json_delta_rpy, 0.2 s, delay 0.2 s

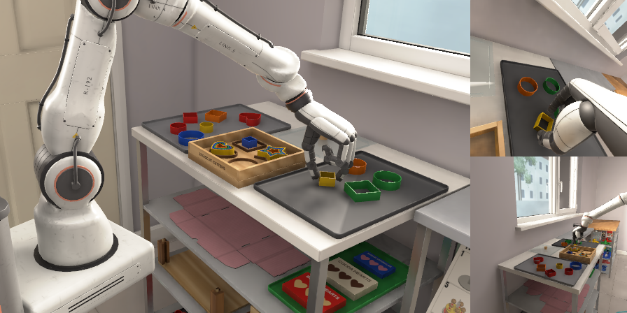R 582 -300 882, 1 -2 -100, 50 -86 2, 20, tips 21 37 177, 22 95 178, 9 62 105, -14 57 93, -30 55 84. Base. Camera -435 -804 1391, 72 57 -39, 63 -78 3

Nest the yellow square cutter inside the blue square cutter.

{"arm": {"position": {"x": 1.0, "y": -0.3, "z": 14.8}, "grip": 0.03, "thumb": {"thumb_x": 0.0, "thumb_y": 3.4, "thumb_z": -0.9}, "index": {"index_x": 0.0, "index_y": -1.9, "index_z": -0.6}, "middle": {"middle_x": 0.0, "middle_y": 0.4, "middle_z": -2.7}, "ring": {"ring_x": -0.1, "ring_y": -1.0, "ring_z": -1.5}, "little": {"little_x": 0.4, "little_y": 0.0, "little_z": -1.7}}}
